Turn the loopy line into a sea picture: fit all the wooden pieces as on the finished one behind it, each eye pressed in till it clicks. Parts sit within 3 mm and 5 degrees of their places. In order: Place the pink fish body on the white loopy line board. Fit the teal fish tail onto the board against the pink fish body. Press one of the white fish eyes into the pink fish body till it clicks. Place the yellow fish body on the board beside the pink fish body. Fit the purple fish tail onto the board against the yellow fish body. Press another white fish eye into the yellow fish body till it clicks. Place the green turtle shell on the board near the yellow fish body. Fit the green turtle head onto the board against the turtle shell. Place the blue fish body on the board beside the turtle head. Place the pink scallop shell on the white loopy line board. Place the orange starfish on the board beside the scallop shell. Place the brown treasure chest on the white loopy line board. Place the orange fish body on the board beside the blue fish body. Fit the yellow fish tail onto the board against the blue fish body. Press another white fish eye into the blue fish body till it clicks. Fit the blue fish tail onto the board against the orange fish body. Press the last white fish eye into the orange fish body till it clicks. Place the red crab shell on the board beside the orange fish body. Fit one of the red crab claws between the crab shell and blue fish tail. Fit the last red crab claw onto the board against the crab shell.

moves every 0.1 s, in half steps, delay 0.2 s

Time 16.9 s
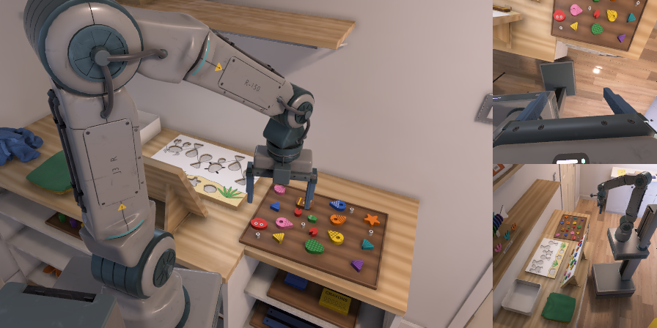C537 R526634385500600500597500478110e461533344

B512499444
B510499452
B509499460
B507499468
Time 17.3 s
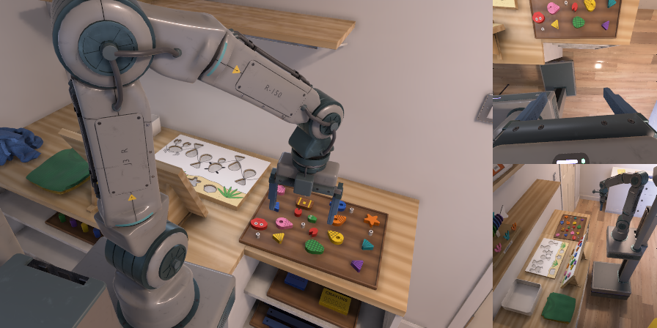C537 R535634377500600500592500462110e464533348

B505499476
B503499485
R498500501 B502499493
hold
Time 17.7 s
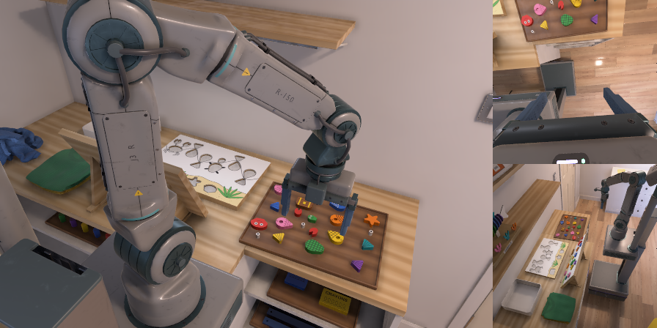C537 R539634374500600500589500455110e466533350

hold
hold
B500500500
R501500504500498500500
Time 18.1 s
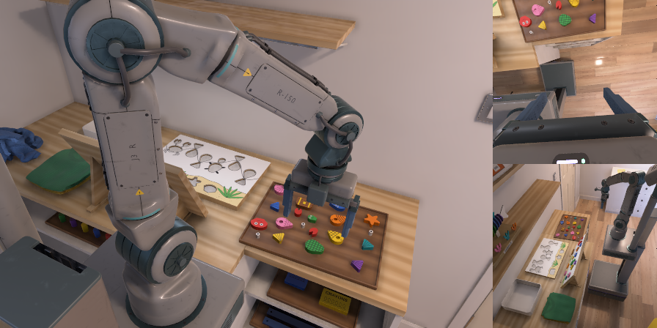C537 R539634374500600500589500454110e466533350

R507504510498494499500
R515508523495484497500
R524514539494476495500
R531520555494466495500
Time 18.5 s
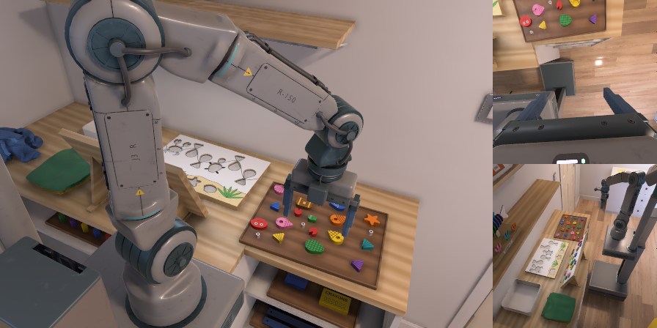C537 R540635375500600499590499457110e468533352

R533528569493458496500
R534540584491450497500
R532550599491444497500e555516579
R525562610493440498500e560524582
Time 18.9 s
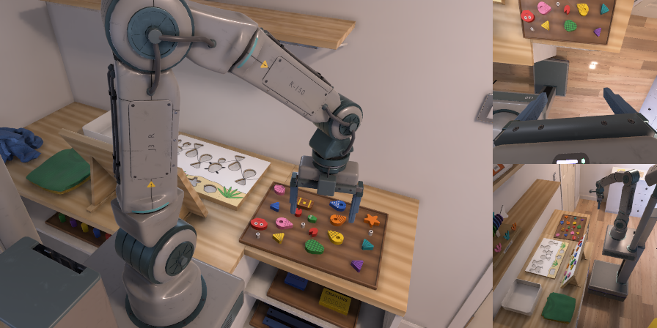C537 R547641390505600493599495488110e477534365

R516574616494436500500e562530586
R505584622496434501500
R493592623497434505500
R480596619500436506500
